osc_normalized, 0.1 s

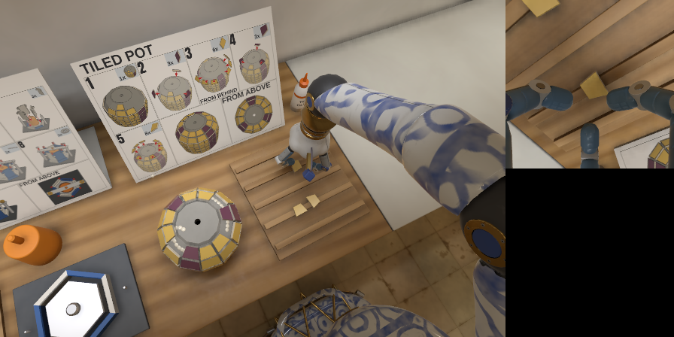R 576 -37 53, 0 -1 -100, 89 45 0, 34, tips 0 -25 133, 22 13 133, -21 12 133. Base. Camera 357 241 713, 34 -22 -91, -44 -90 5

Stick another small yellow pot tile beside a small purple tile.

[0.002, 0.001, -0.042, 0.000, 0.000, 0.000, 0.52, 0.000, 0.000, 0.000, 0.000, 0.000, 0.000, 0.000, 0.000, 0.000, 0.000, 0.000, 0.000]
